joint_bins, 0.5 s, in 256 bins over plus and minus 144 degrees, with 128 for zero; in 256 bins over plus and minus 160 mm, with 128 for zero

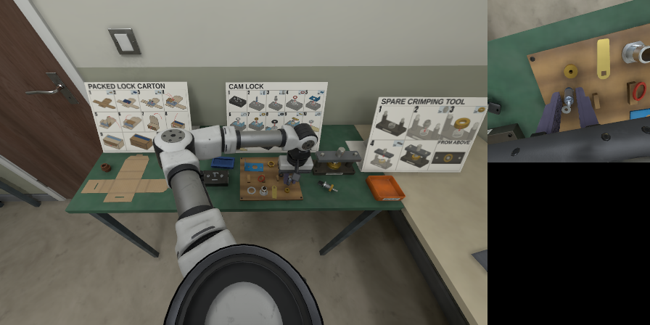R joints -33 87 98 112 95 83 101, 659 -180 36, -1 0 -100, 0 100 0, 23. Torso joints 646. Base. Head 0 50. Camera 247 0 634, 64 0 -77, 0 -100 0

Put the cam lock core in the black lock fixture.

128 128 128 128 128 128 128 0 128 128 128 128 128 128
